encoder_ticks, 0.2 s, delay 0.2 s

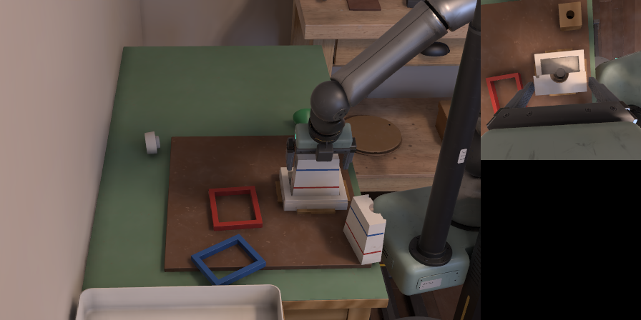R joints -79 4 9 127 -24 56 116, 128 340 937, 33 -8 -94, -22 -97 1, 110. Torso joints 425. Base. Camera -1019 840 1904, 76 -22 -61, -26 -96 2
1147,2089,2149,3494,1770,2688,3366,110,425,0,0,2048

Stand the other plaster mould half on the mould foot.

1107,2042,2137,3468,1802,2739,3302,110,425,0,0,2048
